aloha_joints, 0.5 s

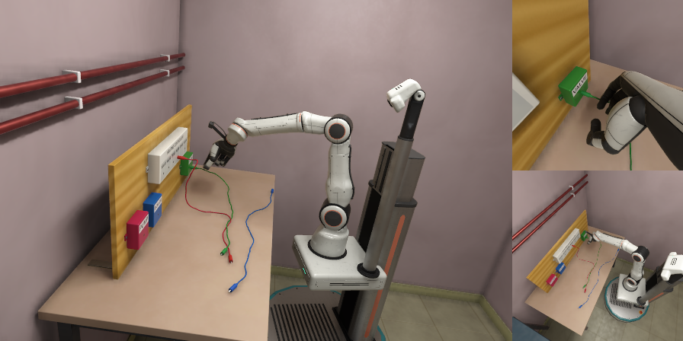R joints 28 3 105 -41 47 83, 599 -332 132, 50 8 -87, -9 -99 -14, 13, tips 24 42 154, 25 91 156, 9 62 105, -14 57 94, -30 55 85. Torso joints 310. Base. Camera 655 1225 757, -18 -91 -37, -98 15 12
[0.492, 0.048, 1.827, -0.707, 0.822, 1.443, 0.10, 0.024, 0.042, 0.154, 0.025, 0.091, 0.156, 0.009, 0.062, 0.105, -0.014, 0.057, 0.094, -0.030, 0.055, 0.085, 0.310, 0.000, 0.000, 0.000]

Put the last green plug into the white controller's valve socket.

[0.512, -0.057, 1.916, -0.236, 0.898, 0.811, 0.09, 0.024, 0.042, 0.154, 0.024, 0.091, 0.156, 0.009, 0.062, 0.105, -0.014, 0.057, 0.094, -0.030, 0.055, 0.085, 0.310, 0.000, 0.000, 0.000]
